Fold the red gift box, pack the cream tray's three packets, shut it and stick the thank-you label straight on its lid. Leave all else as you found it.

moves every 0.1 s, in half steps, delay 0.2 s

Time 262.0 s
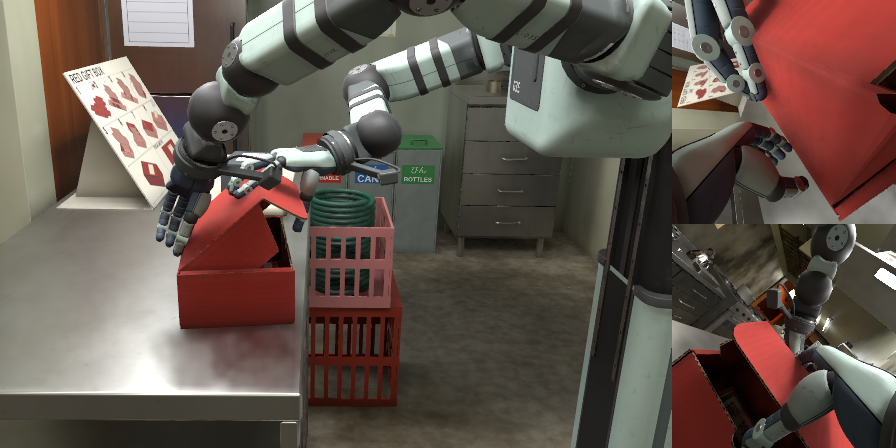C518 R479566468450583474426444462081t512487602i517592603m504594603r489594600e516536564 L450575454470592476526484405034t513485605i520439604m503437605r489436602e520489411

R564500502506498493500t500493494i501511492r500506496 Li502496502
R547500504503500495500t504490495i501512492 Li501495501
Rt504492498i500508495 Li500494501
Rt503494499i500504500 Li500494501
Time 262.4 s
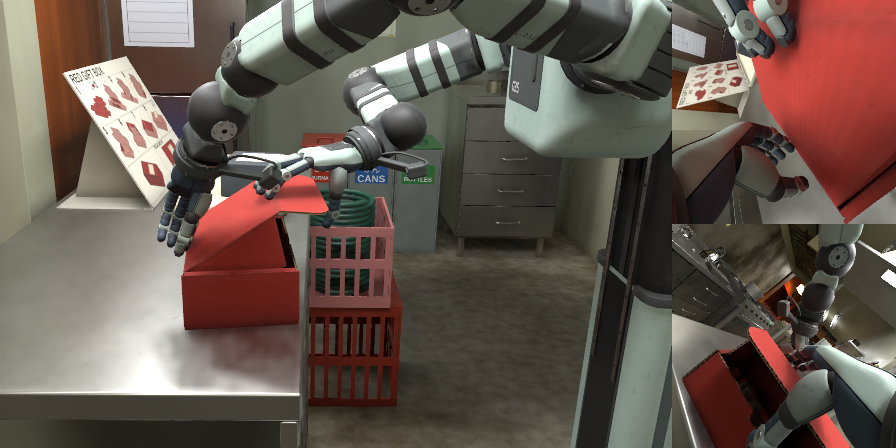C518 R490566468456587477423450460081t510486599i518595598m504600599r489600596e516537563 L450575454470593476525484405033t513485605i522441605m503437605r489436602e520489411

R502502500t500497499i499501502 Li500494501
Rt500499499 Li499493501
Rt499500499 Li499492501
R502498500i500499501
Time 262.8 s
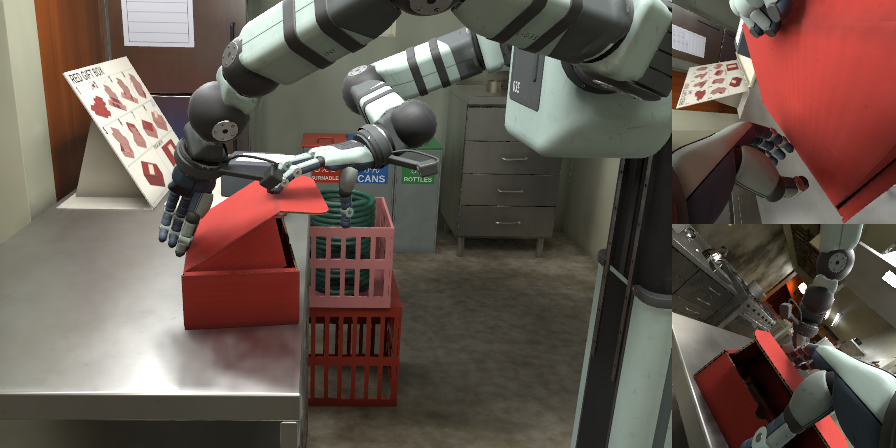C518 R492566468457587478423451460081t513477597i518602596m504601598r489602595e516536562 L451575454470593477525484405034t513485605i520440605m503437605r489436602e521489411

R501490496501500494500 L502502500499500498500i499491501
R497480495505500489500 L500494500500498494500i499491501
R490476499508500485500 L500490502501496488500i498491501
R485470500508502485500 L501490504505492481500i499499500
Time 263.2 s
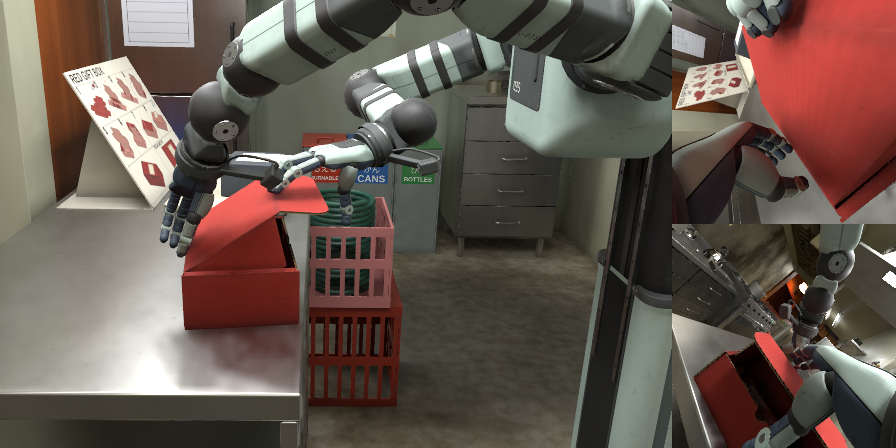C518 R493565467458588478422453459081t512478596i518601597m504601598r489602595e518541562 L451575454471593476525483405034t513485605i519439605m503437605r489436602e521489411

R485474500508504485500 L503494505507490473500i499504500
R484482500506502491500 L503500505507490471500i500506499
R482492499503500495500 L501506502506492475500
R484496500501500496500 L501512502503496486500
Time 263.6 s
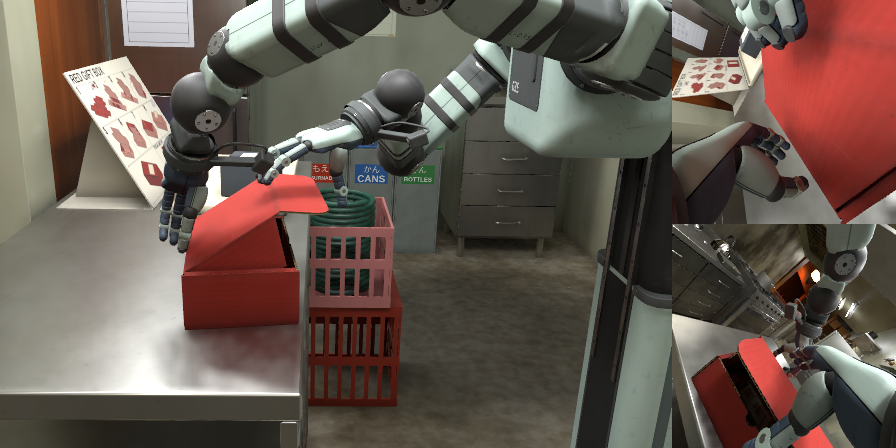C518 R489560467470594485416466457081t512478596i518601597m504601598r489602595e535565548 L451574455489597479528483405037t513485605i517433606m503437605r489436602e518491417

R486498498501500496500 L503514503
R486498498
R488502499 L506508500
R488506499499500504500 Li501498501
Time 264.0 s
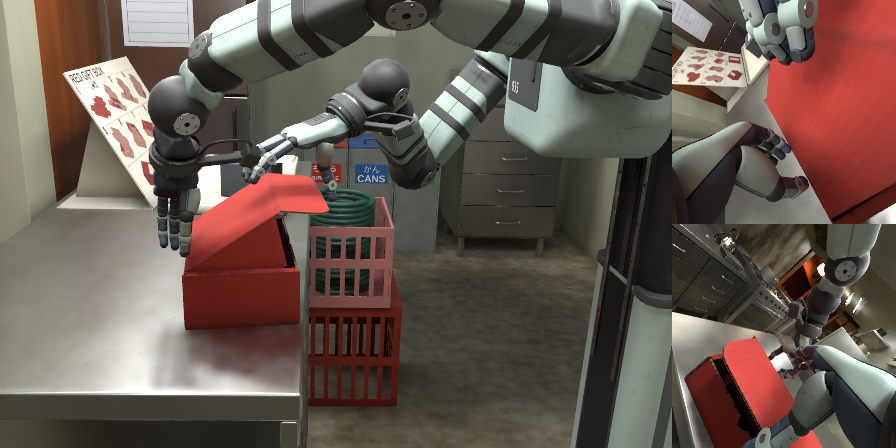C518 R486559467473595486415470457081t512478596i518601597m504601598r489602595e537567544 L451576455498598482529483406035t513485605i517438605m503437605r489436602e517493419

R488512499497500505500
R488518499496502507500 Li502498501
R488524499495500511500 L506508500
R484524500493500513500 Li502497501
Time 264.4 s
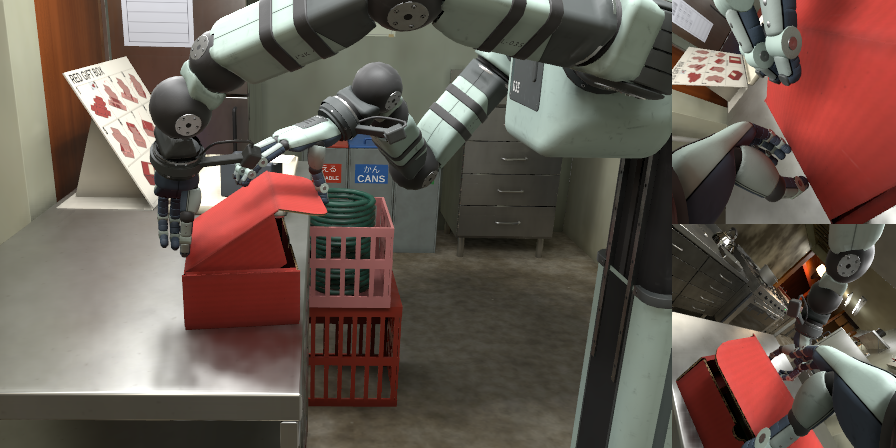C518 R483561467471595485416468457081t513477596i518601597m504601598r489602595e537567545 L451575455498598482529483406035t513485605i517438605m503437605r489436602e517493419

R481524501493500513500e485484533 L508508500
R479520501493500513500 Li502496501
R476514498495500513500
R474510497495500511500 Li502496501
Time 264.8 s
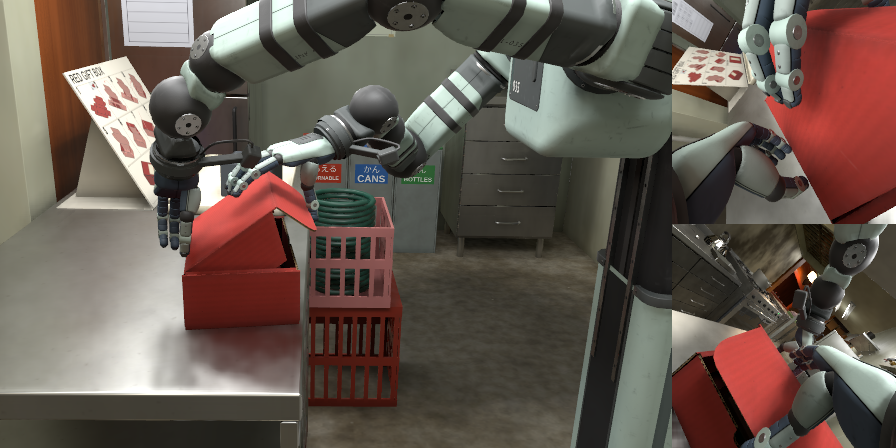C518 R479566466464591482418459459081t514477596i518601597m504601598r489602595e533563553 L451575455497598482529483406035t513485605i517438605m503437605r489436602e517493418

R476508498496500509500
R478504498494500509500t498501501 Li502495501
R480500499496500507500
Rt498501501
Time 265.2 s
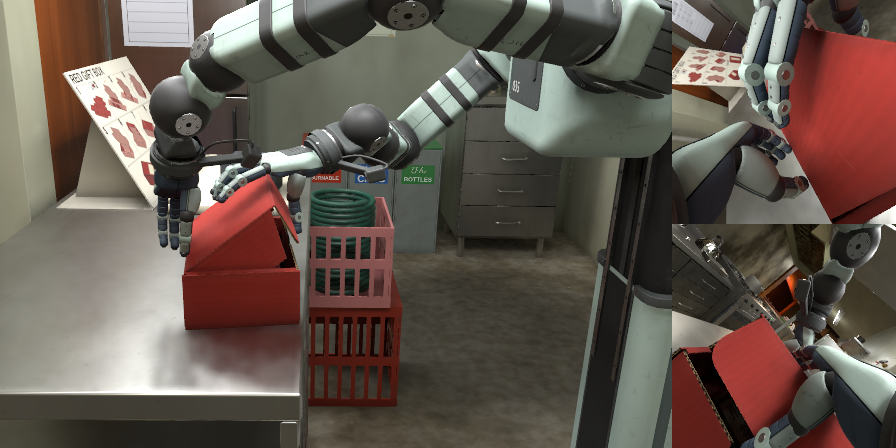C518 R474568466457588479422452460081t514477596i518601597m504601598r489602595e530560556 L451575455497598482529483406035t513485605i517438605m503437605r489436602e517493418

R496498501
R500498502t497501500
Li503494500
hold
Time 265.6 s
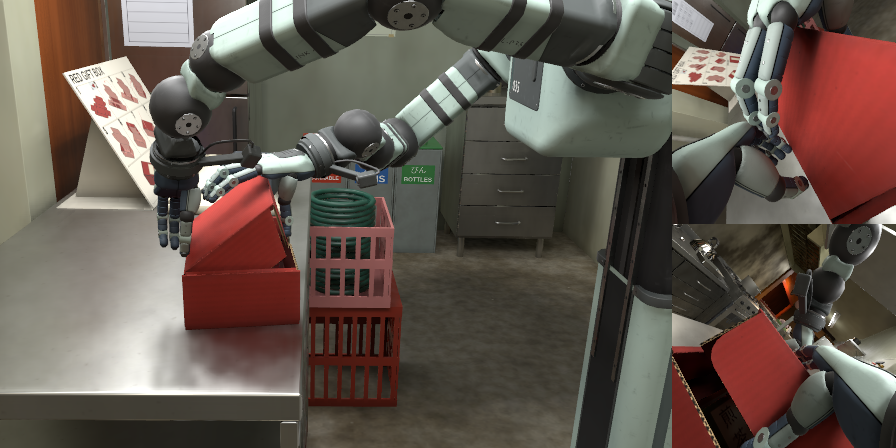C518 R471569465454586477423449461081t513477596i518601597m504601598r489602595e529559556 L451575455497598482529484406035t513485605i517438606m503437605r489436602e517493418

Rt499501501i500498502m500498502r500497502
R503500503501500496500i500494504m500494504r500494504
R505500505501500494500t500501500i500491506m500491506r500491506 Li502495501
R507502504503500495500t499500500i500493504m500494503r500495503
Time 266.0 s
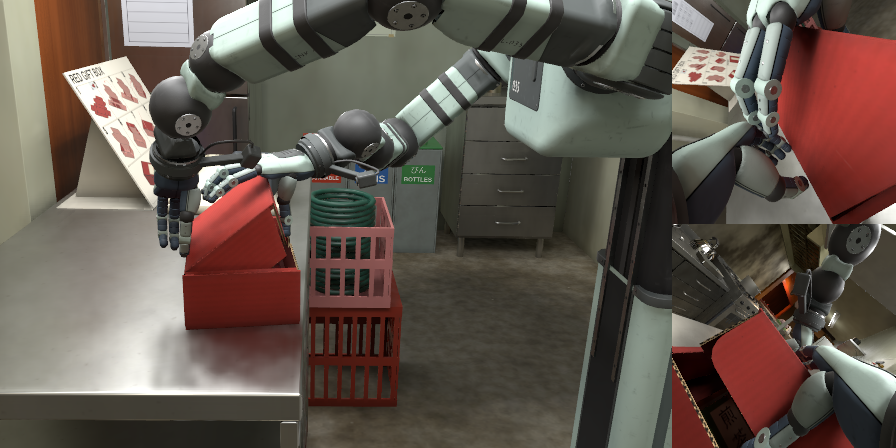C518 R471569465455586478423449461081t513477596i518600598m504601599r489600596e529559556 L451575455497598482529483406035t513485605i518437605m503437605r489436602e517493418

R507502504504500493500i500493504m500495503r500494503
R505502505504500493500t498503501i500496501m500499500r500494502
R505502505504500493500t499512505i500492502m500497500r500494502
R505502503504500493500t500523508i500487503m500494500
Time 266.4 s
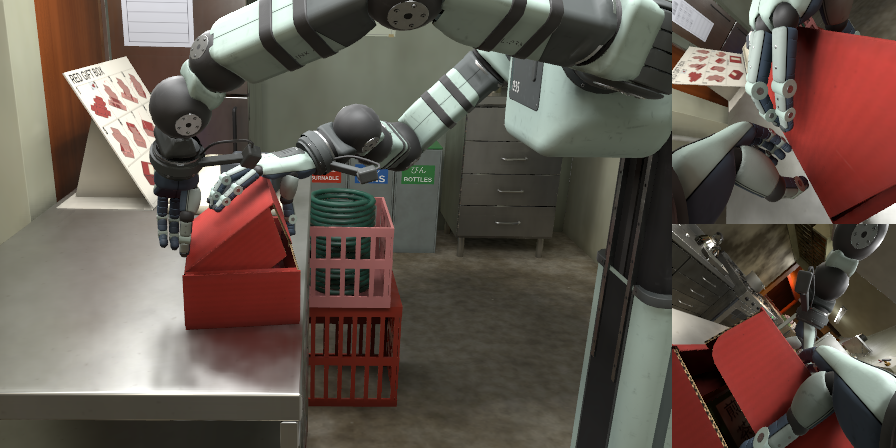C518 R472569466460589480420455460081t514477596i518592603m504593604r489593601e531561555 L451575455497598482529483406035t513485605i518437605m503437605r489436602e517493418

R505502503501500494500t500523507i500488503m500494501
R505502503501500494500t501528505i499486502m500493501
R505504503503500495500t501523503i499486502m500494501 Li501495501
R506504501503500495500i499479502m500493501 Li501494501
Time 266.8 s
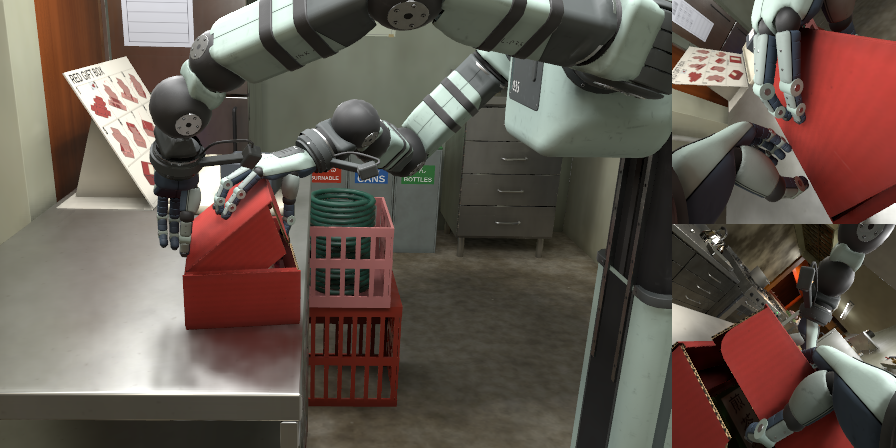C518 R474570467465592482418460459077t514496603i518584605m504586604r490588602e534563552 L451575455497598482529483406035t513485605i518437605m503437605r489436602e517493418

R507506504503500495500t499521501i500472501m500489501r500496500
R509510504504500493500t499525500i500466497m500483499r500493500
R509512504506500493500t499523500m500486499r500490500
R505506503504500493500t498511499i500486497r500489500
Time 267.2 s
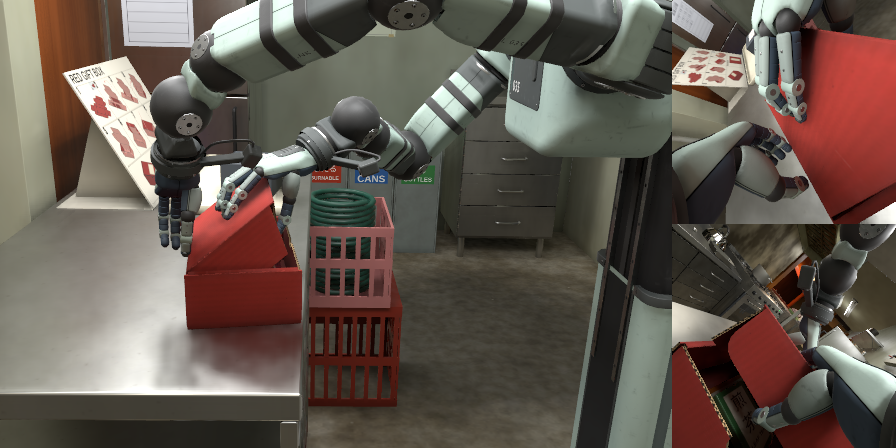C518 R475571467468593484416464459049t514511606i517571607m504574605r490584602e535565551 L451575455498598482529484406035t513485605i518437606m503437605r489436602e517493418

R507506504504500493500t499508498i500486497m500497500r500489500
R509508504504500493500t499509497i500482497m500496500r500490500
R509508504504498491500t500521492i500474495m500484498r500490500
R509508504506498491500t499518494i500476496m500485499r500489500 Li500495500
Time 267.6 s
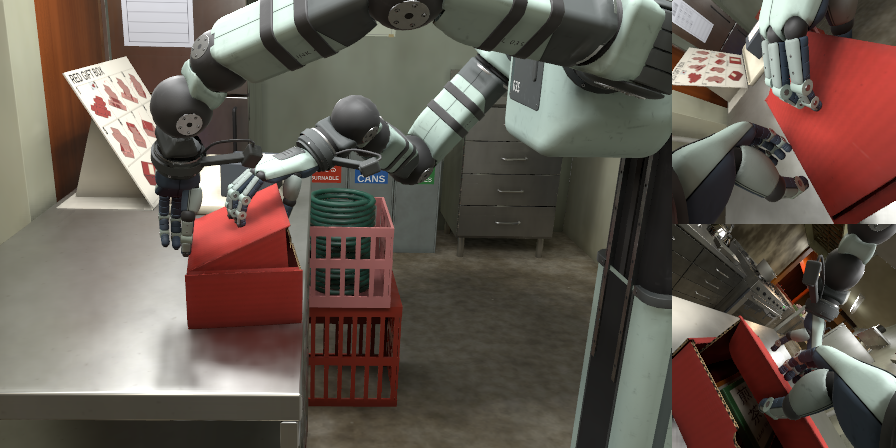C518 R475571468471594485415467459039t514517606i517568605m504568604r490573602e536566549 L451575455498598482529484406035t513485605i518436606m503437605r489436602e517493418

R511512505507500489500t499511496i500480497m500487499r500489500
R511516505507500487500t499502499i500484498m500489499r500488500
R512518501508498485500t499500500i501485498m500490499r500493500
R514516495510500484500t499497500i501492499m500495499r500499500 Li499495501
